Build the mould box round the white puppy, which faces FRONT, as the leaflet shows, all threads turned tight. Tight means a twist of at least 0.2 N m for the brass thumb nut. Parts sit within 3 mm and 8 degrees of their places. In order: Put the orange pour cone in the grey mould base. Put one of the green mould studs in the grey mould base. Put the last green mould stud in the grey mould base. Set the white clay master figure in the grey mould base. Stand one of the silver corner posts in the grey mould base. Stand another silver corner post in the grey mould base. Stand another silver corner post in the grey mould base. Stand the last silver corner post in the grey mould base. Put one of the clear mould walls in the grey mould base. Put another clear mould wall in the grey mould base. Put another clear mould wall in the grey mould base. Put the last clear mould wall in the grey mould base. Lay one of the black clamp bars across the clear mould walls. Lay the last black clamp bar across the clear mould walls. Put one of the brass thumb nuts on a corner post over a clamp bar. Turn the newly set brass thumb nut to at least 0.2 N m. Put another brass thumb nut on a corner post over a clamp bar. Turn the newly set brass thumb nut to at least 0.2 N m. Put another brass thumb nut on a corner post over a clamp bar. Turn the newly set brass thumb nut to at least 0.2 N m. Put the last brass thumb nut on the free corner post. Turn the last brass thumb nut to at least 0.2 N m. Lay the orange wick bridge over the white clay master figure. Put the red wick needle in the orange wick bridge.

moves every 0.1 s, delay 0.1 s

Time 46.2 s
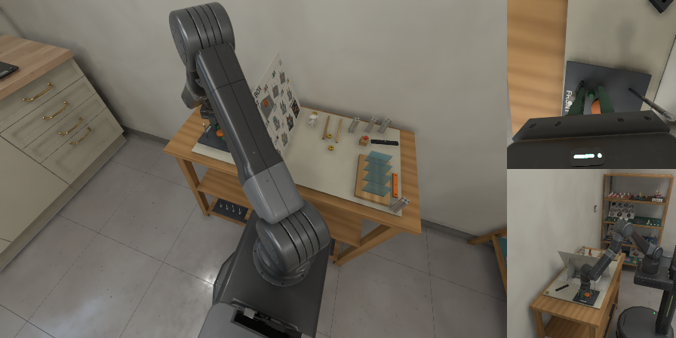C555 R459675431502599517599500487024e474548362

R500471496
R500461494501500500536
R504450492500500500500
R509442491
R515439494499499500500
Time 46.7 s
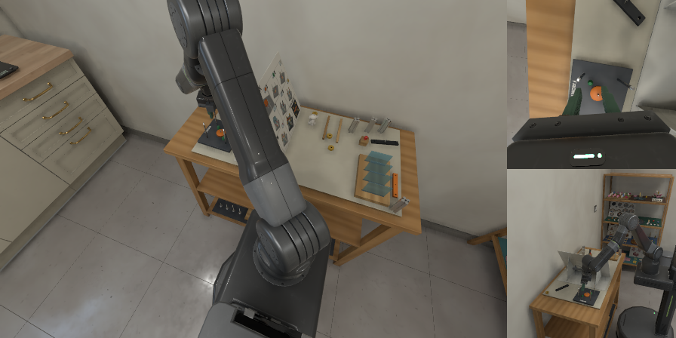C555 R460655428502598517599500487048e479537354

R519439496
R525442499499499500500
R531445500498499500500
R537449503498499499500
R541452505498498499500
